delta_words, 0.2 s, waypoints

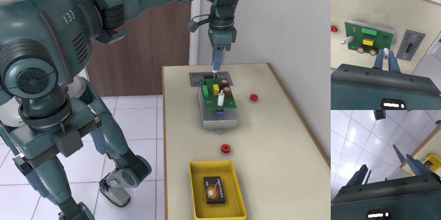R -178 379 279, 0 100 0, 67 0 74, 110. L 145 423 690, 0 100 -1, -1 1 100, 15. Base. Camera 1325, -2 66 75, 100 3 0

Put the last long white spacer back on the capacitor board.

R right 0 L down 1 away 1 tipaway 0 close 5 B500500500
